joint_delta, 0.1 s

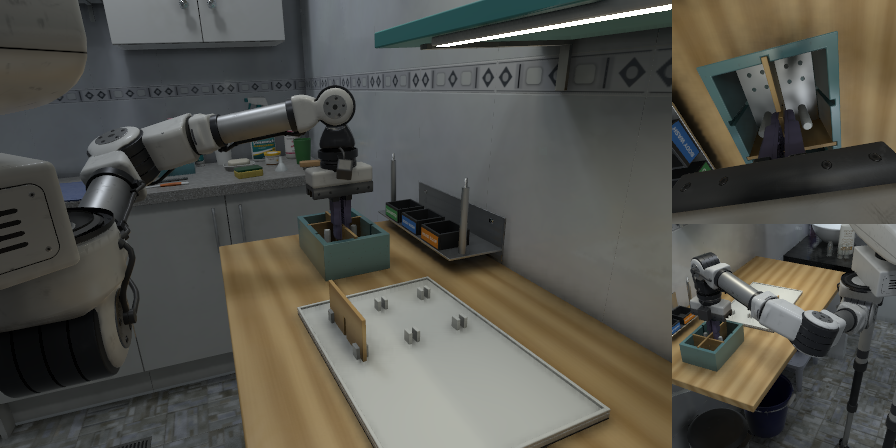R joints -55 107 75 106 70 99 69, 695 -7 55, 0 0 -100, -83 55 0, 4. Torso joints 469. Camera 130 -430 317, 75 58 -33, 60 -80 -5

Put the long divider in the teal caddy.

R499496504503504496499496
